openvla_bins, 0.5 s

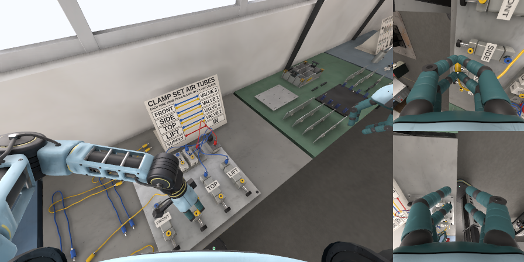R 538 -21 497, -12 68 73, 58 64 -50, 25, tips 19 -20 131, 19 21 131, -19 20 131, -19 -21 131. L -9 258 503, 32 73 61, -58 -36 73, 0, tips 19 4 132, 19 -7 133, -19 -8 132, -19 5 132. Base. Head -1 52. Camera 733, 0 -62 -79

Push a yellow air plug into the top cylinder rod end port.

128 128 128 128 128 128 56 128 128 128 128 128 128 128 128 128 128 128 128 168 110 152 186 182 157 0 128 128 128 128 128 128 128 128 128 128 128 128 128 128 128 128 128
